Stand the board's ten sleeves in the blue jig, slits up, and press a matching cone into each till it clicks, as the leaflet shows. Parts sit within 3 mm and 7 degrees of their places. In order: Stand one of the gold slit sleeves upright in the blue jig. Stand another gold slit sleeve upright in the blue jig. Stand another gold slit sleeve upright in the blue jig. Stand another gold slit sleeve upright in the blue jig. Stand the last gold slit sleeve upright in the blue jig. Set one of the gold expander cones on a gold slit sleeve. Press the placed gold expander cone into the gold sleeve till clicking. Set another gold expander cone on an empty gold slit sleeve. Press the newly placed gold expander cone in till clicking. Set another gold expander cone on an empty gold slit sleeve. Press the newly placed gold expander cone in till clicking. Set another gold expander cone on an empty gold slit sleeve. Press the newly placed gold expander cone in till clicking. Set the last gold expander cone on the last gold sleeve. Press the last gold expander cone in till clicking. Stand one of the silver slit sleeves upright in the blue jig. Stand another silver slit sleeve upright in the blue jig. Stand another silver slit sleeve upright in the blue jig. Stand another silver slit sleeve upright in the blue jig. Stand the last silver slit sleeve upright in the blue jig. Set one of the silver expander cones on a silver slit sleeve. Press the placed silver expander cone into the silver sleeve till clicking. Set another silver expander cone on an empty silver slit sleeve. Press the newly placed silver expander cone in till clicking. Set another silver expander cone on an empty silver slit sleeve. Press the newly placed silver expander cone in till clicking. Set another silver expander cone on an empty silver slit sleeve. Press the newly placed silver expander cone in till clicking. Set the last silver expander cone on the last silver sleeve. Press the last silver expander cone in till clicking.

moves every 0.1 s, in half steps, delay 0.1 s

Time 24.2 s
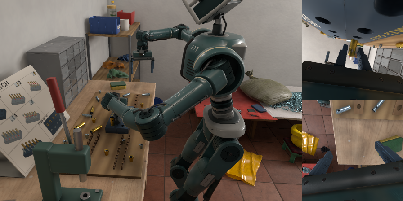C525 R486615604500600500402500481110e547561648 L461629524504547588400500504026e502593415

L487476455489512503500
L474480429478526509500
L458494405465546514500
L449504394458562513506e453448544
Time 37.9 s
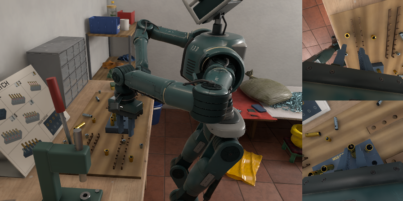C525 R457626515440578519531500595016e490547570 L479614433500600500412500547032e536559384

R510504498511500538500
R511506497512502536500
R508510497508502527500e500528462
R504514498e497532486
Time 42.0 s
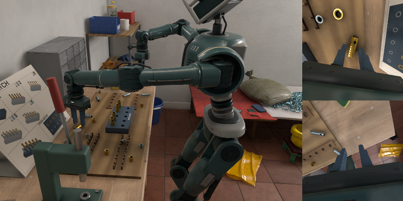C525 R485615604500600500532500595032e547553647 L421638486500600501409500541032e483567446

L500516500500502500468
L500506500
L500502500500500500500
hold
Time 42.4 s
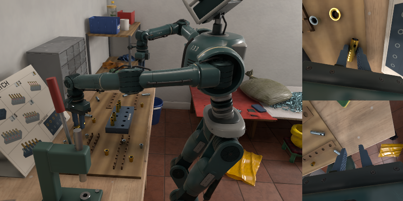C525 R485615604500600500532500595032e547553647 L421642486501600500409500542016e483570447

hold
hold
L500490500500494500500
L500482500500482500500
L500480500500454500500
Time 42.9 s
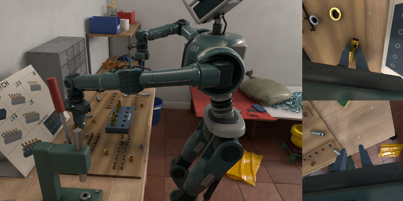C525 R485615604500600500532500595032e547553647 L421641486501600500409500541016e483569447

L500486500500428500500
L500496500500432500500
L500504500499452499500
L500512500499476499500
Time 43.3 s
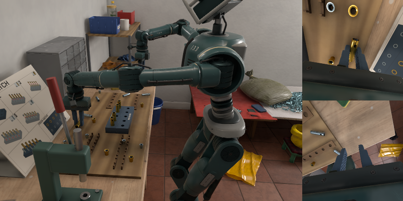C525 R485615604500600500532500595032e547553647 L421638486500600501400500501016e483567446

L500516500500492500500
L500514500
L500510500
L500506500
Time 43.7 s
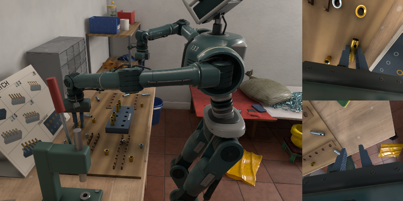C525 R485615604500600500532500595032e547553647 L421641486501600501400501491016e483569447

hold
hold
L500500500500500500513
hold
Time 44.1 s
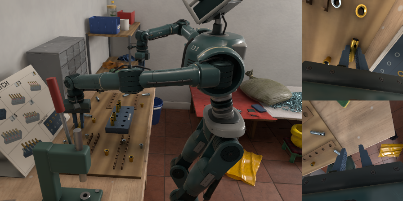C525 R485615604500600500532500595032e547553647 L421642486501600501400501491019e483569447

hold
hold
L500498500
L500490500
L500480500503500500500
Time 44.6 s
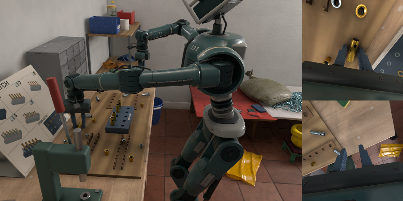C525 R485615604500600500532500595032e547553647 L421641486501600501400501491029e483569447

L499470499521500501500
L499464499545500504500
L501470496567500508500
L501476496581500508503
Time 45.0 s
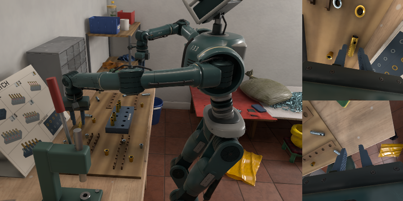C525 R485615604500600500532500595032e547553647 L421636486499599516400501491029e485568439

L501480496585500509500
R500500500 L500482494579500509500
L500486494557500507500
L497492494534498505500
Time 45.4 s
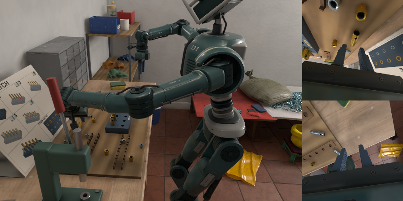C525 R485615604500600500532500595032e547553647 L421631484494571570400500491032e495582420

L499496499
L500500500506500500500
hold
hold
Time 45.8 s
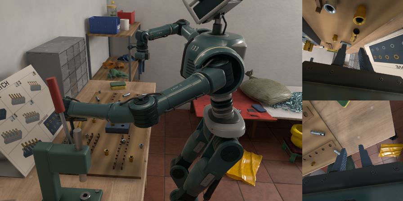C525 R485615604500600500532500595032e547553647 L421630484493564577400500491032e496584419

L500518500506498500500
L500534500510498501500
L500542500513498501500
L500538500510498501500
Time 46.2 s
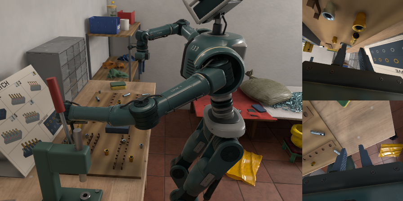C525 R485615604500600500532500595032e547553647 L421635484492560580400500490032e497588420

L500528500506498500500
L500518500503498500468
hold
hold
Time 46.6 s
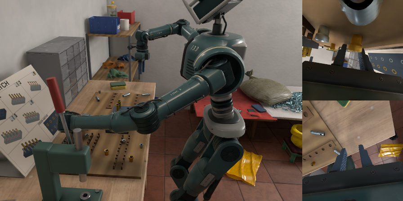C525 R485615604500600500532500595032e547553647 L421640484491557582401500489027e497591421

hold
hold
hold
L501486501497500500500
L506470503492502500500
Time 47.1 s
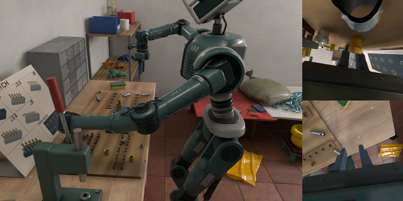C525 R485615604500600500532500595032e547553647 L421640484491556582401500489016e497591421

L526452513475504501500e500440465
L549446524455504498500e500414459
L566452529439504497500
L569464529431506498500
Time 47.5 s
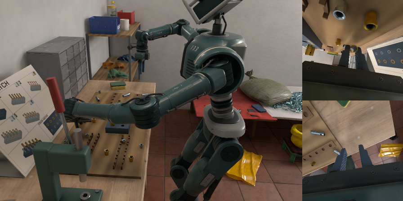C525 R485615604500600500532500595032e547553647 L426632486492570571400498491016e497581415

L569474529425508498500
L567478531422508495500
L570482531423508494500
L573482533423508494500
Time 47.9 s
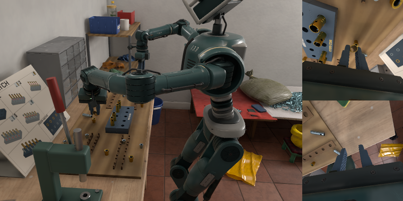C525 R485615604500600500532500595032e547554647 L440625492495596527400495497016e492562421

L577486535429508494500
L577490535440506493500
L556498525463504495500
L531504513483502498500
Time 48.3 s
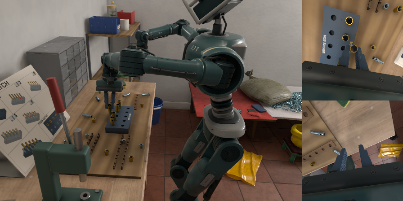C525 R485615604500600500532500595032e547554647 L458622500498597475400499504016e485551447

L511504505
L504502501500500497500
hold
hold
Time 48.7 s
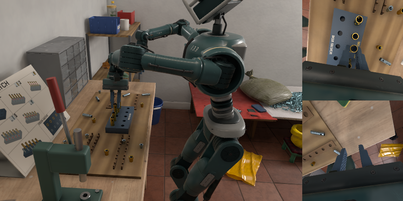C525 R485615604500600500532500595032e547554647 L460623501499596471400500505016e484551448

L500508503497500500500
L500514506496500502500
L500518503
L499514499499500501500
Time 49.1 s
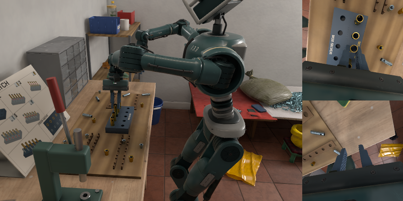C525 R485615604500600500532500595032e547554647 L460624501499595470400501505016e484551450

L500510497494500500500
L500504500490500499500
L500502506477500501500
L500504508468500502500
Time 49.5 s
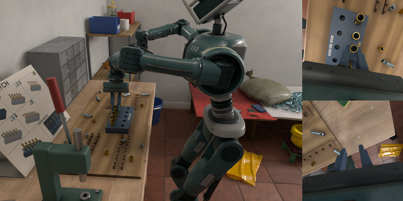C525 R485615604500600500532500595032e547554647 L460626501499594466400501504016e484553452

L500506511462502502500
L500508511463500501500
L500512508477500501500
L500514503
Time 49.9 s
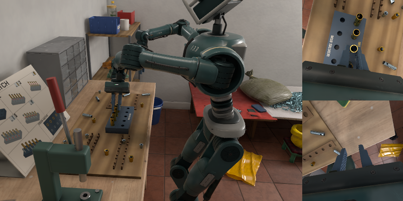C525 R485615604500600500532500595032e547554647 L460628503498583444400501504016e484555468

L500514500
L500512500
hold
hold
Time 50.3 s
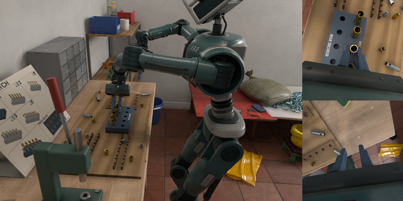C525 R485615604500600500532500595032e547554647 L460631504498581441400501504016e484557470

L501500501
hold
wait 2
L500500500500500500510
hold
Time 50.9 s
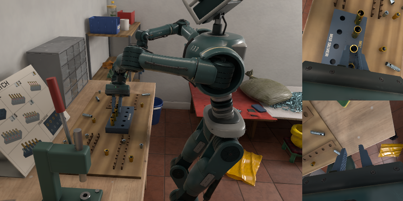C525 R485615604500600500532500595032e547554647 L460631504498581441400500504016e484557470

hold
hold
L500492503
L500480508
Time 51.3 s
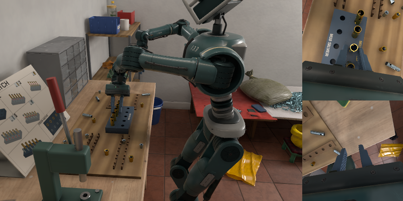C525 R485615604500600500532500595032e547554647 L460630504498581441400501504026e484557471

L496464513507496501500
L488450513520492505500e501462476
L472452504536482509500
L453474486551474510500
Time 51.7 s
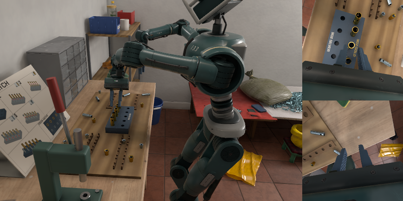C525 R485615604500600500532500595032e547553647 L459622506498586449400498501026e484553469

L438500469563468510507
L432520458567466508500
L435538455554470504500
L434554451534480502500
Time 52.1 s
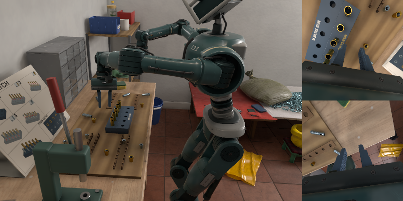C525 R485615604500600500532500595032e547553647 L444624498500600493403498474033e485555441

L447556460516492501500
L468544475507498501500
L488522492501500501500
hold
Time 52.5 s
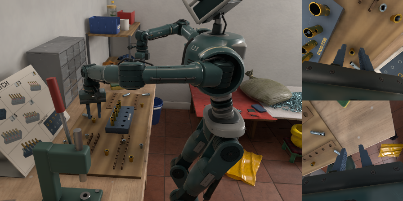C525 R485615604500600500532500595032e547553647 L437633493500600501404501470033e485561437

hold
hold
L495508514
L489514526
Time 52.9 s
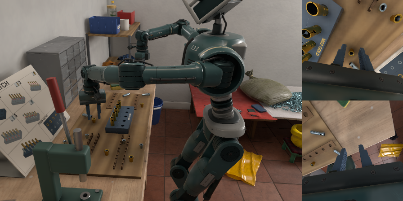C525 R485615604500600500532500595032e547553647 L437633493500600501404500470033e485562438

L489522529
L492526520
L496524510
L499514504501500501467
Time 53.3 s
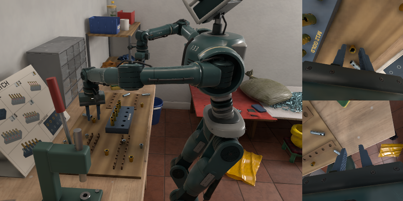C525 R485615604500600500532500595032e547553647 L435638498500600501405500470033e484564443

hold
L500502500
hold
hold
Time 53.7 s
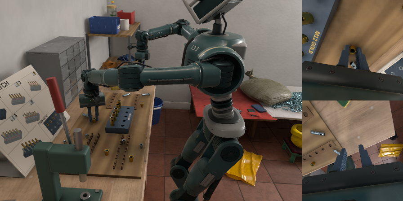C525 R485615604500600500532500595032e547553647 L435639498499600501404500470017e484565444

hold
L500498500
L500488500
L504472501500500497500
L524448512501502490500
L549430524504506482500
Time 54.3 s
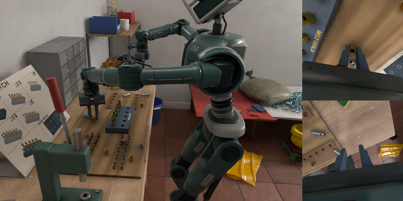C525 R485615604500600500532500595032e547553647 L435635498501600501404501470017e484563443

L576428536508508474500
L592442543508510469500
L592460543508510471500e500486503
L582476539505508477500
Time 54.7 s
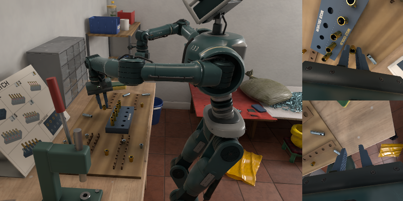C525 R485615604500600500532500595032e547553647 L451622506519598505405520477017e484558443

L554490524504504487500
L527500512
hold
hold
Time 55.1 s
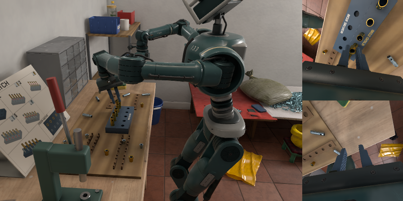C525 R485615604500600500532500595032e547554647 L461620510526596507406527480017e484558442

hold
hold
L495506514502506486500
L492510526505510474500
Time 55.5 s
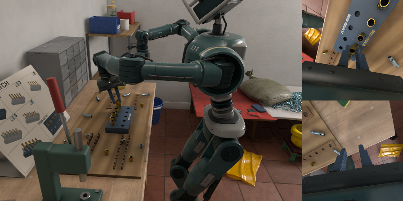C525 R485615604500600500532500595032e547554647 L461621511530595507407530482017e484559444

L494512524504508479500
L499510510
L500506500500500503500
L497504497499500507500
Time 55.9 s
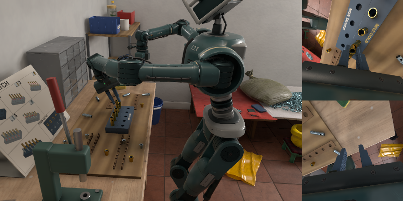C525 R485615604500600500532500595032e547554647 L460623514539592507409539485017e483563450

L496502499498500517500
L500502500495500528500
L503500500493500540500
L503500500493500543500
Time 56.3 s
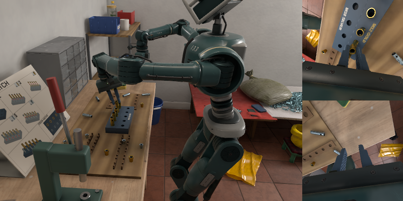C525 R485615604500600500532500595032e547554647 L460623514524597505404525485017e483560447

L503502500493500537500
L503504500495498526500
L501504501498498514500
L500506500
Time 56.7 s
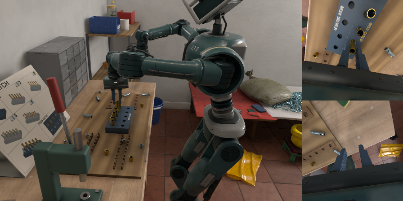C525 R485615604500600500532500595032e547554647 L460624514501600501401501483017e484554444

L500506500
hold
hold
hold
L500500500500500500510
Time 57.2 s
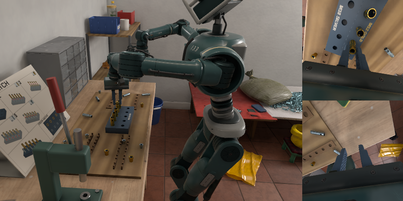C525 R485615604500600500532500595032e547554647 L460624514500600501401500483017e484554444

L500500500500500500508
hold
hold
L500494500
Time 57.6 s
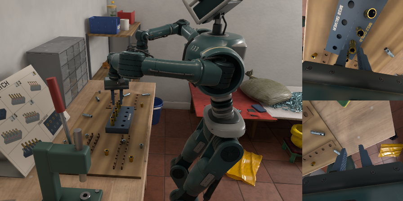C525 R485615604500600500532500595032e547554647 L460624514500600501401500483025e484554444

L500486500
L500482500
L501486499
L501492499501500501475
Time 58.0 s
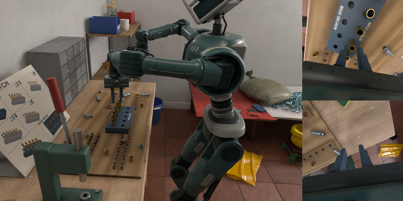C525 R485615604500600500532500595032e547554647 L460622514500600501401500483025e485553444

hold
hold
hold
hold
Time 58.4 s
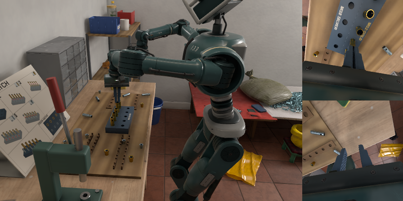C525 R485615604500600500532500595032e547554647 L460621514499600501401499483000e485553443

hold
L500504500
L500512500
L500518500
L500522500
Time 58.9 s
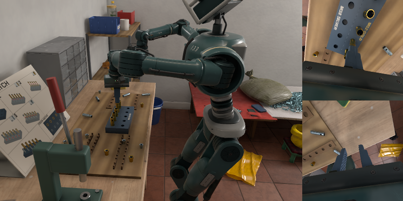C525 R485615604500600500532500595032e547553647 L460622514499600502401499483000e485553443

L500530500
L500536500
L500540500
L500542500
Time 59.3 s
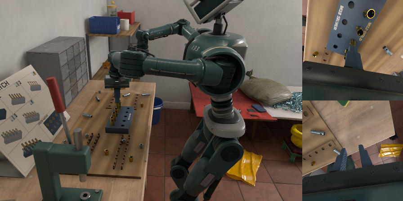C525 R486615604500600500532500595032e547553647 L460622514498600502401499483000e485554443

hold
hold
L500546497
L500548500
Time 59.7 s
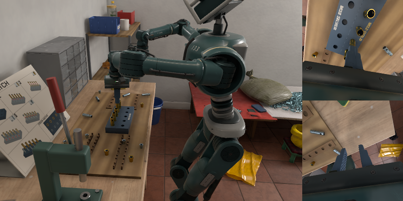C525 R486615604500600500532500595032e547554647 L460622514498600501401499483000e485554444

L500550500
hold
hold
L503516500500502497500
L510486507500504497500
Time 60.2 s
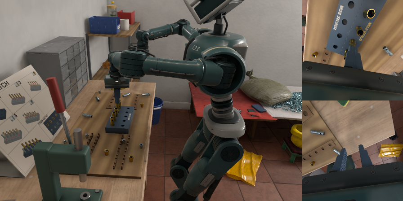C525 R486615604500600500532500595032e547553647 L460622514498600501401499483000e485554444

L535480530500512500500e500476517
L564484558501522501533e497480535
L587508574500534500500
L590532580500540500500
